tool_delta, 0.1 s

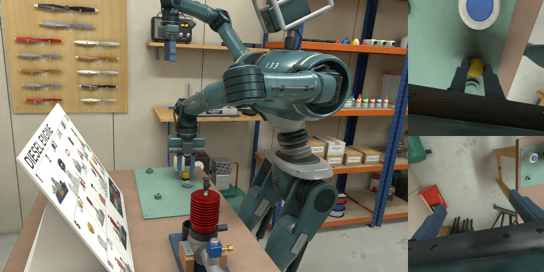R -134 35 1284, 0 100 0, 29 0 -96, 110. L -40 380 956, 1 100 0, 99 -1 14, 26. Base. Camera 403, 1 26 97, 100 -5 0

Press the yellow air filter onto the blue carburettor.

L498501493500500499474 B500500500
